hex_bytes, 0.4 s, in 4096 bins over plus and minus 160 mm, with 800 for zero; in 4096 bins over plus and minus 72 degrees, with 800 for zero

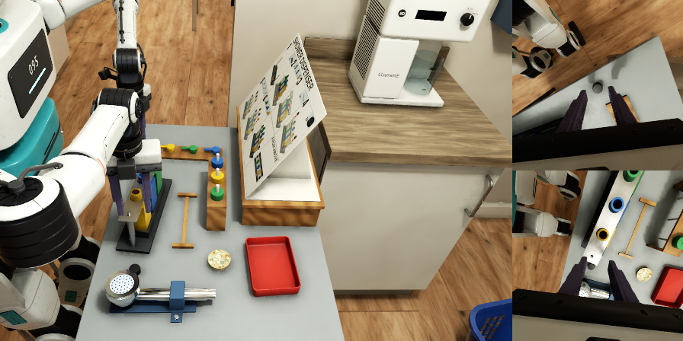R -199 667 620, 1 100 2, 97 -1 22, 45. L -277 762 967, 0 100 0, 30 0 95, 45. Base. Camera 1638, 7 65 75, 100 -10 0

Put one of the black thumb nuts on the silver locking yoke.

54D781B1A80E7FF6C3A65800800800800800800A60800800800
